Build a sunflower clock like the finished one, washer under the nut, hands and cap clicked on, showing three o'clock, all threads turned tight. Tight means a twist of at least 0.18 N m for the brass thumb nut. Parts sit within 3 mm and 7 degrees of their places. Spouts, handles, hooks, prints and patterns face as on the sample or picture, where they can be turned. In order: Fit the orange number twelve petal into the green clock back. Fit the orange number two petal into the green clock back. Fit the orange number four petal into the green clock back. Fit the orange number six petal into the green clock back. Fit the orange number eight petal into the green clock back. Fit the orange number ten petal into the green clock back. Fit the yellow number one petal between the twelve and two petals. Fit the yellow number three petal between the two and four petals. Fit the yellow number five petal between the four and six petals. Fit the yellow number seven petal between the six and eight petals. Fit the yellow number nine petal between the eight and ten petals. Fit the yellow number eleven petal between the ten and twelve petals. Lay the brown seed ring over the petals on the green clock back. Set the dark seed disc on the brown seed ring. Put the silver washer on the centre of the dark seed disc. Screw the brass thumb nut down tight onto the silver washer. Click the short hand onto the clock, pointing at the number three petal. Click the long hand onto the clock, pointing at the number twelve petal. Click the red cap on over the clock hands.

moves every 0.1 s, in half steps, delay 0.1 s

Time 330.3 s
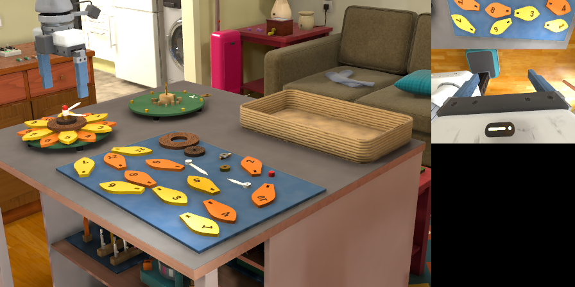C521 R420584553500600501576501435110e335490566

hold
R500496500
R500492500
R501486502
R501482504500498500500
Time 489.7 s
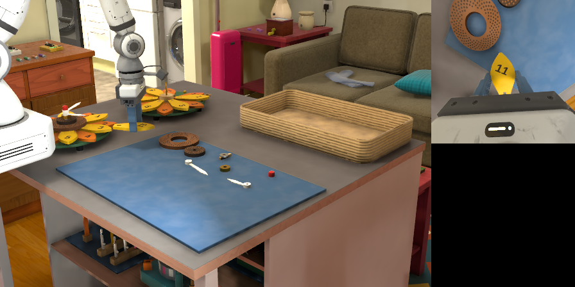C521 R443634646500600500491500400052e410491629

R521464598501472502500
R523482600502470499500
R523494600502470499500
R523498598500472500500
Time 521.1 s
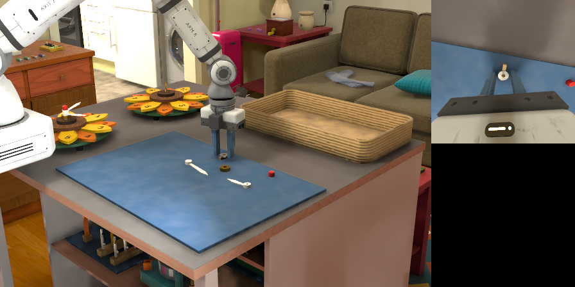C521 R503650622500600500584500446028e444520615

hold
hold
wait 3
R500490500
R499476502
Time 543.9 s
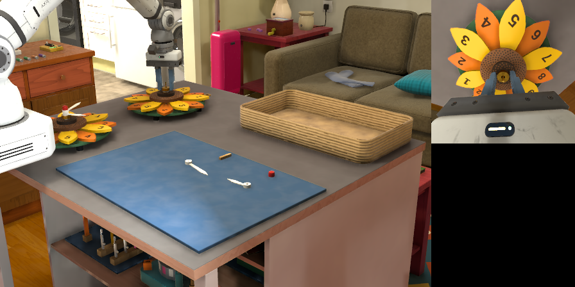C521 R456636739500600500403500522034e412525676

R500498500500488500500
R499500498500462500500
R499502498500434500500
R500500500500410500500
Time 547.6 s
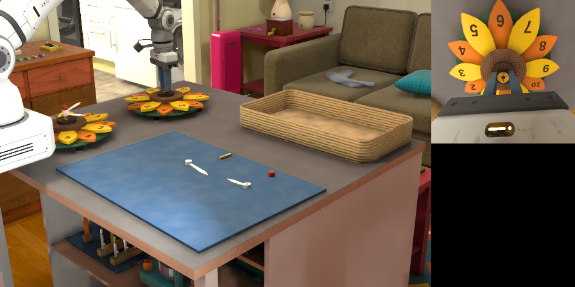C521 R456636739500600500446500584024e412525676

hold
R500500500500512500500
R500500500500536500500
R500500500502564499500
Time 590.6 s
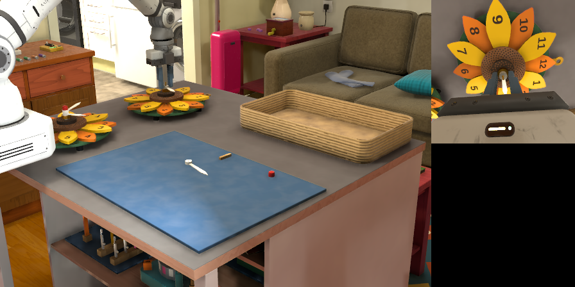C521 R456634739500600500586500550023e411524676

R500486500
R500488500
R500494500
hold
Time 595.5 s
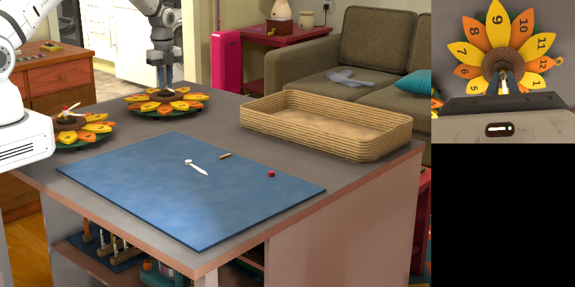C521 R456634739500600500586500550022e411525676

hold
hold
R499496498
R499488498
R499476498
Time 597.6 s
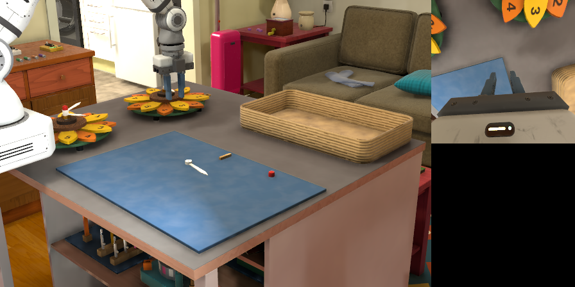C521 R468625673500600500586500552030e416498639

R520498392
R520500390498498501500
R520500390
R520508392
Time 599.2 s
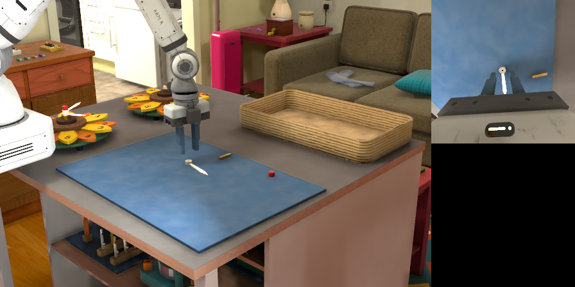C521 R479643615500600500585500553030e432505611

hold
R500506500
R498516499
R498526499500498500500
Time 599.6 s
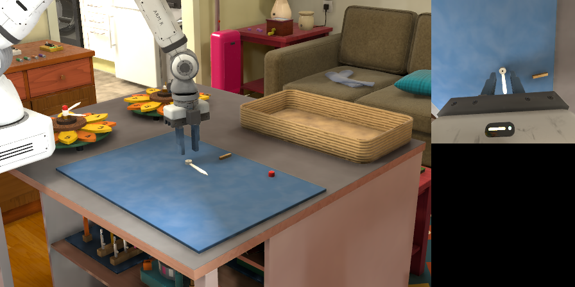C521 R479644615500600500585500553030e433505611

R498530499
R498528499
R500522500
R500512500
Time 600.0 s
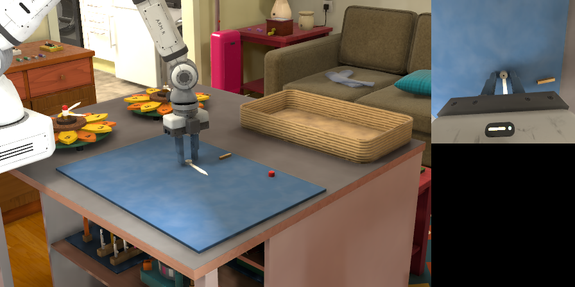C521 R479650615500600500584500554030e436509611

hold
hold
R500498500500500500469
R500500500
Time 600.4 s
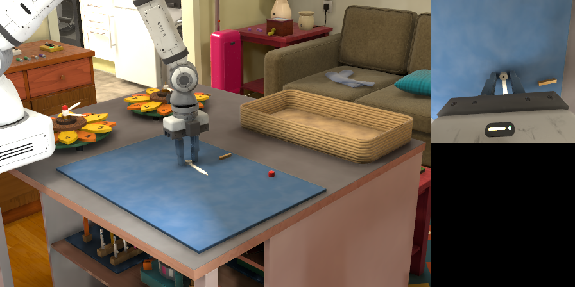C521 R479651615500600500584500554030e437510611

hold
hold
hold
hold
R500488500
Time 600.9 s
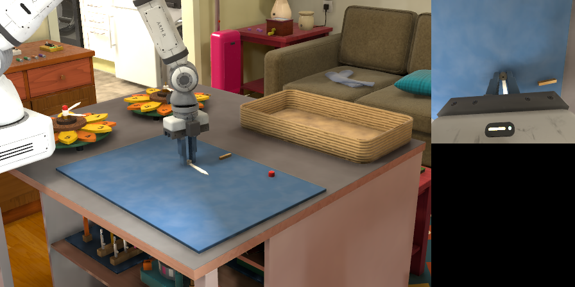C521 R479651615500600500584500554016e437510611

R501474502500498500500
R497454511500496500500
R495438524500492500500
R491426547500484500500
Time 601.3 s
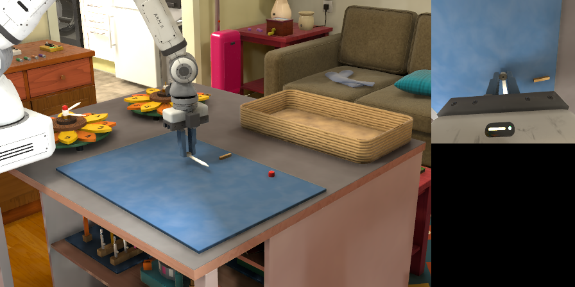C521 R479644616500600500583500556016e434506611

R488424566501476502500
R485430584501470502500
R484442594500466500500
R481462599500466500500
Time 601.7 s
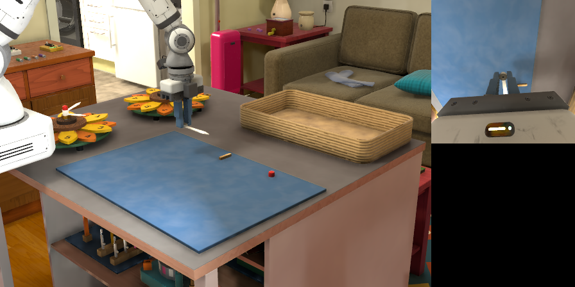C521 R476629631500600500571500570016e423497618

R482480601500464500500
R484492601501464502500
R484498601501464502500
R481500599502466499500
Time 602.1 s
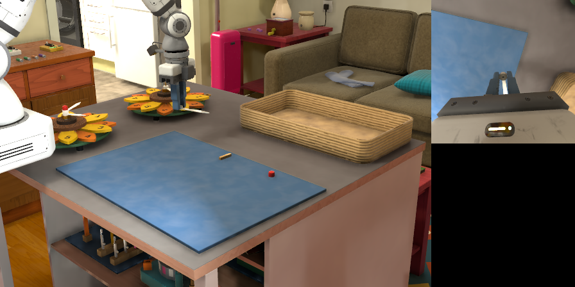C521 R472625653499600499550501587016e417495628

R481500599502466499500
R481500599502464499500
R481500599500464500500
R481500599500464500500
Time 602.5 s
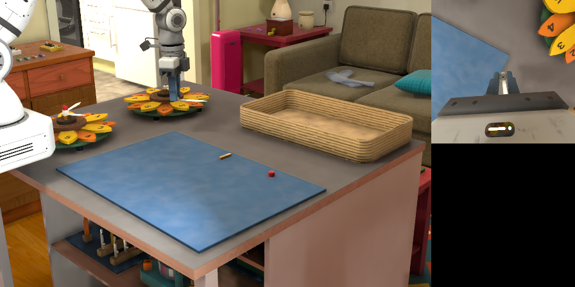C521 R468625675500600500525500597016e415498639

R481500599501466502500
R482500601502466501500
R481500599502464499500
R481500599502464499500
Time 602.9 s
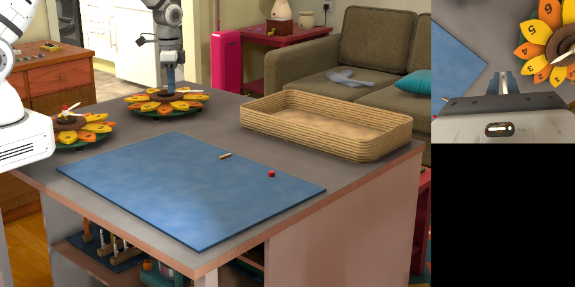C521 R464625696500600500499500600016e414502650

R481500599500466500500
R483500599500466500500
R483500599500464500500
R482500595502466499500
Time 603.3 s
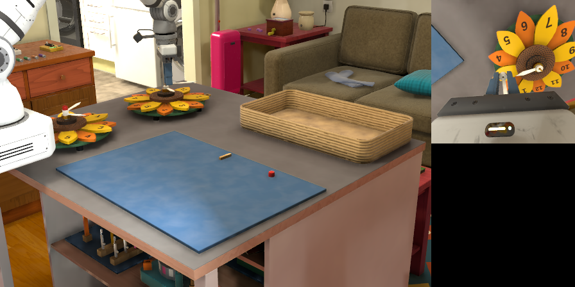C521 R460625718500600499472501596016e412509661

R482500589502468499500
R486500573500474500500
R489502555500480500500
R495506533502488499500
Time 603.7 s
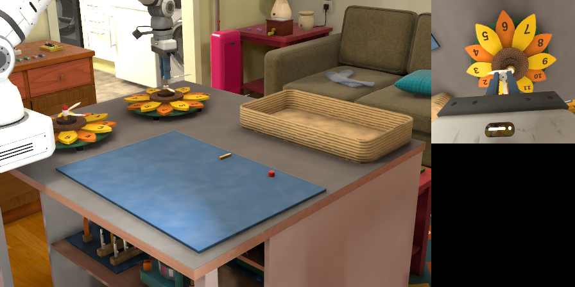C521 R456625735500600499452501588016e410517671

R498508515
R499508504
R500506500
hold
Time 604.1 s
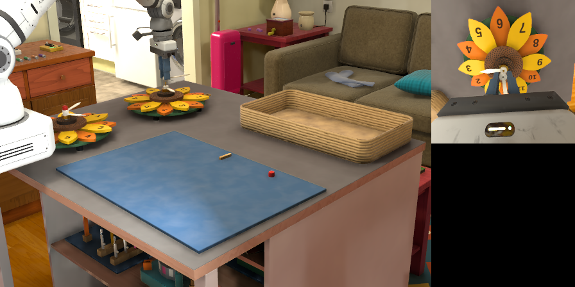C521 R456627739500600500449500586016e410520674

R499502498
R500500500
hold
hold
hold
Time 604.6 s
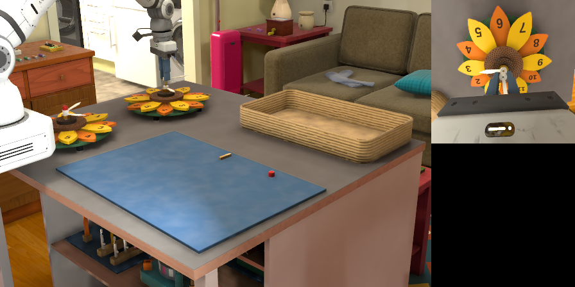C521 R456627739500600500449500586016e410521674

R500502500
R498506501500504500500
R498508501
R498510501
R500510500500502500500
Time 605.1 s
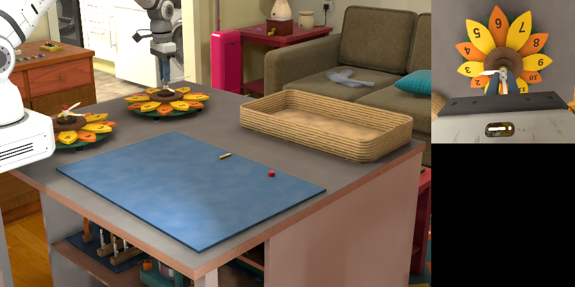C521 R456629739500600500451500587016e410521674

R500512500
R500512500
R499512498
R499510498
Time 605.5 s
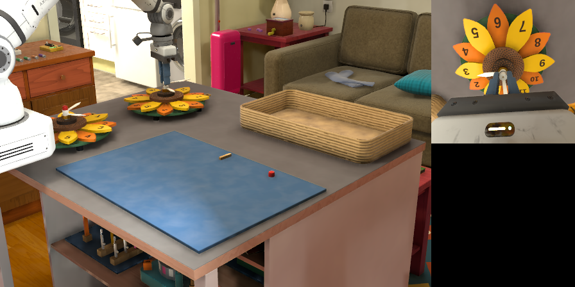C521 R456631739500600500451500587016e411523675

R500508500
hold
R500500500
hold
hold
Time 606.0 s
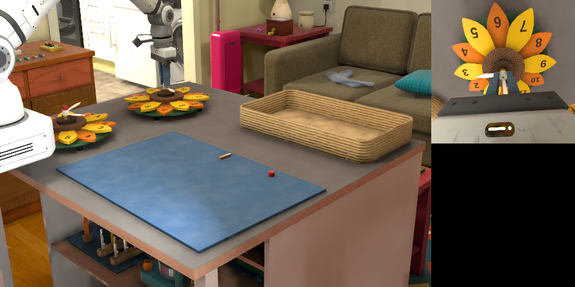C521 R456632739500600500451500587016e411523675

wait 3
R500504500
R500510500
R500514500
R500518500
R500520500
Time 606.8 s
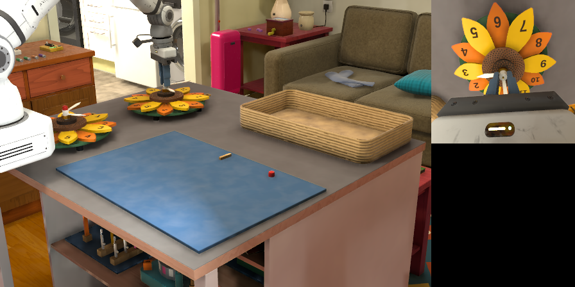C521 R456632739501600500451500587016e411523675

R500522500
hold
hold
R499512498
R499502498499500502510
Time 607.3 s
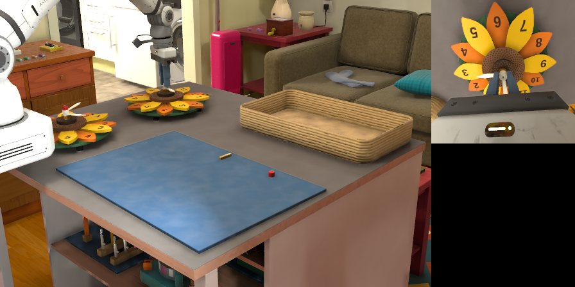C521 R456633739501600500451500587016e411524675

R499498498499500502507
R500498500
hold
R500498500
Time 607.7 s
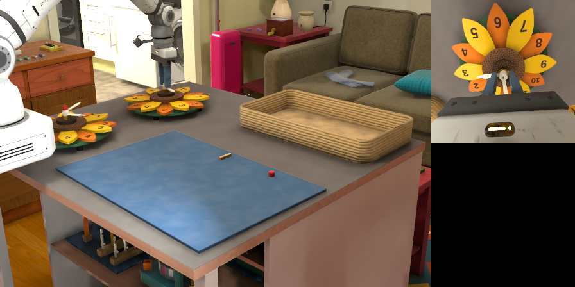C521 R456632739499600500451500587024e411524675

R500490500
R500484500
R500486500
R499494498
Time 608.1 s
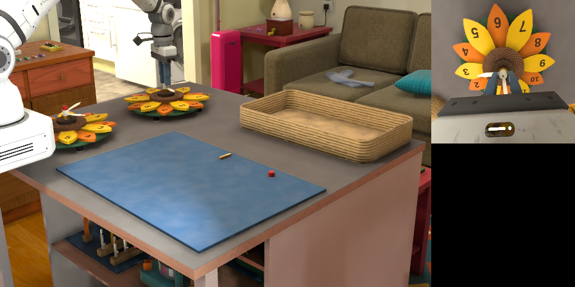C521 R456631739500600500451500587023e411523675

hold
hold
R500498500500500500485
hold
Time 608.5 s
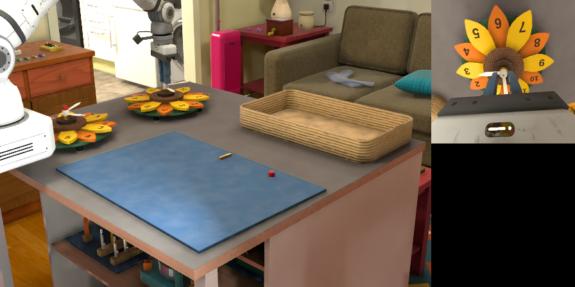C521 R456630739499600500451500587023e411522674

hold
hold
hold
hold
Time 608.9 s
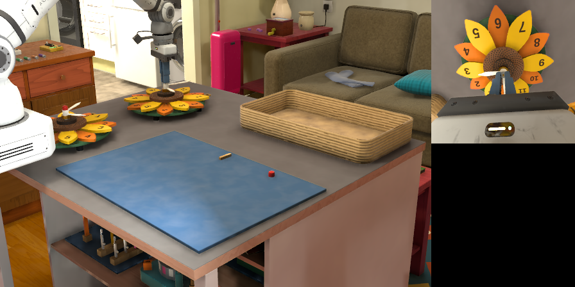C521 R456630739499600500451500587007e411522674

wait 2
R498504501
R498508501
R500514500
R500518500
R500524500
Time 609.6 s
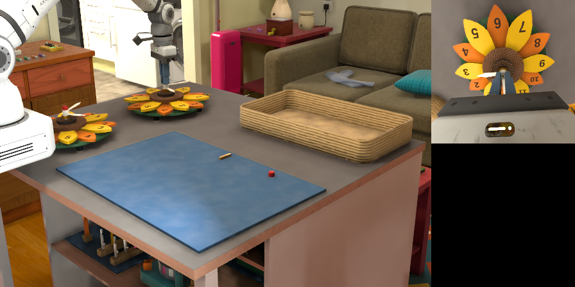C521 R456631739500600500451500587007e411523675

R500532500
R500538500
R500544500
hold
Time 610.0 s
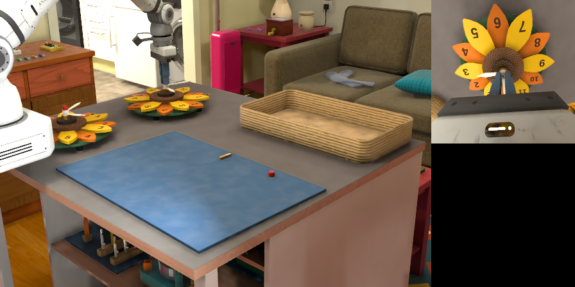C521 R456631739500600501451499587007e411523675

hold
R500546500
R500548500
R500550500
R500552500
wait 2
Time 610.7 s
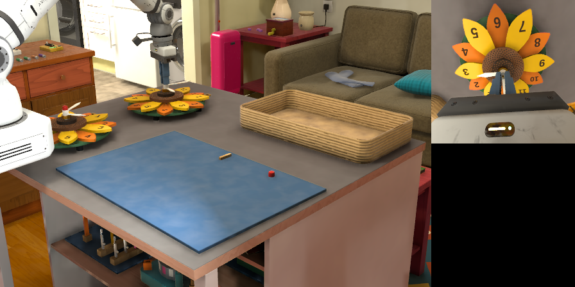C521 R456631739500600501451499587007e411524675

R500532500
R500512500
R500504500
R500498500500500500517
hold
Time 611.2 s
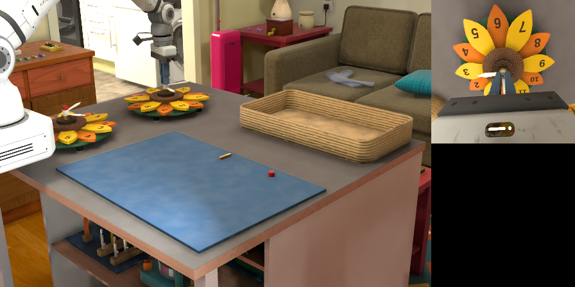C521 R456631739499600500451500587007e411523675

hold
R499498498
hold
hold
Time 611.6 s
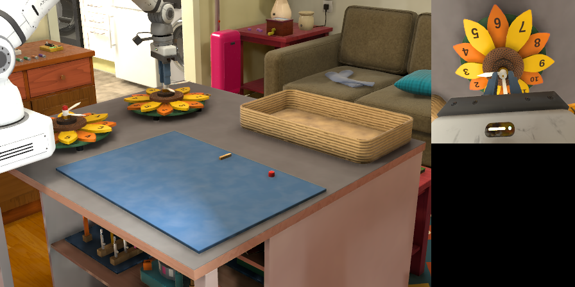C521 R456631739500600500451500587024e411523675

R500502500
R500506500
R500510500
R500508500
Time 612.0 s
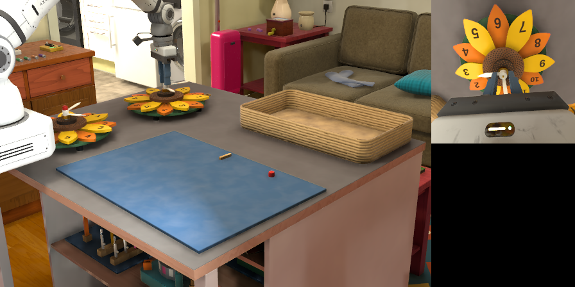C521 R456631739500600500451500587024e411523675

R500504500
R500502500
R500500500500500500476
R500500500
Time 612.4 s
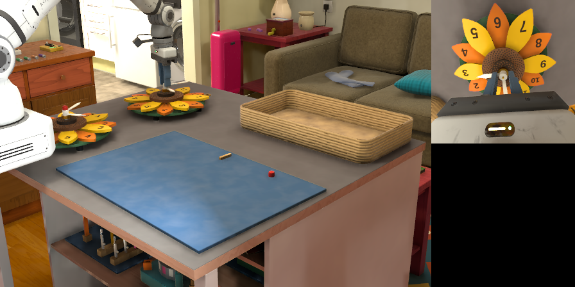C521 R456632739500600500451500587024e411523675

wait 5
R500498500
hold
hold
R500496500
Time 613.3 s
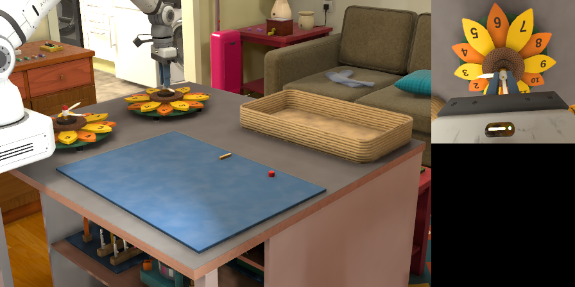C521 R456632739499600500451500587016e411524675

R500494500
hold
hold
R499498498
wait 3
R499498498500500500511
hold
hold
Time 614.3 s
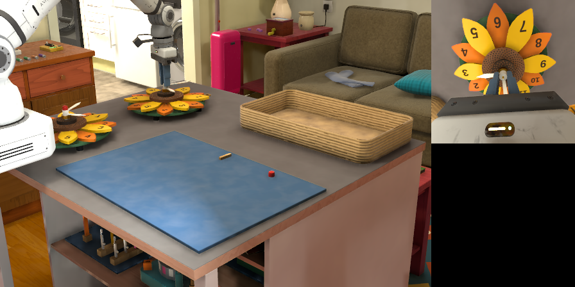C521 R456632739500600500451500587016e411523675

hold
hold
hold
R500498500
R500488500
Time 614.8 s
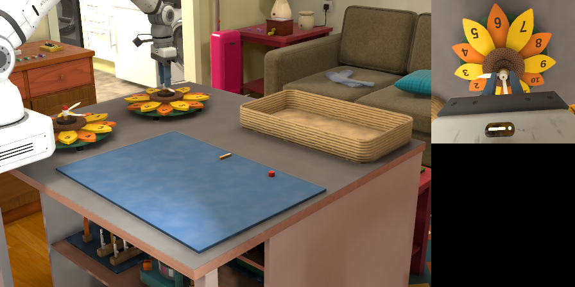C521 R456632739500600500451500587027e411523675

R503478495
R506472486500502500500
R514474471500504500500
R526480448500508500500
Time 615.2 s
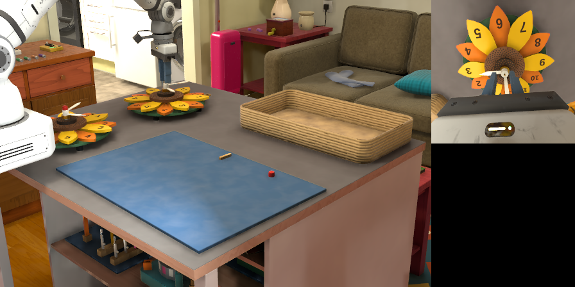C521 R456628737500600500452500588027e411521673

R535488429500512500500
R543492414500516500500
R548498407500516500500
R548500402500516500500
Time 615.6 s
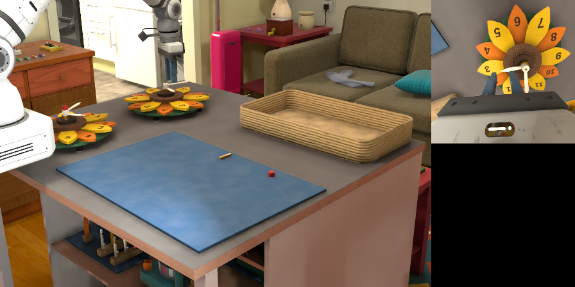C521 R464625723500600500459500591027e414514665

R550500402498516501500
R550498402498516501500
R551498404499516498500
R548500402499516498500
